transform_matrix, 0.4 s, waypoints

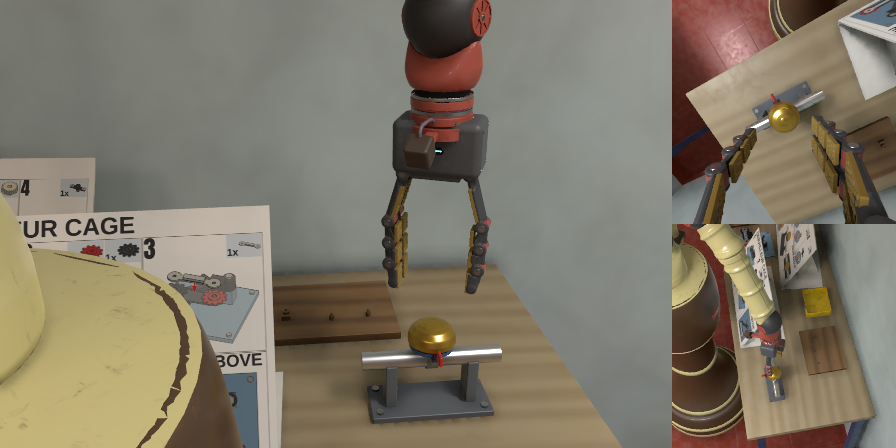R 503 -168 190, 1 0 -100, -5 100 0, 72. Camera -101 -314 516, 84 37 -40, 40 -92 -2
matrix: -0.999 -0.045 0.007 0.503 -0.045 0.999 -0.004 -0.168 -0.007 -0.004 -1.000 0.190; gripper: 0.072

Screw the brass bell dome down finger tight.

matrix: -0.999 -0.045 0.002 0.503 -0.045 0.999 -0.002 -0.168 -0.002 -0.002 -1.000 0.197
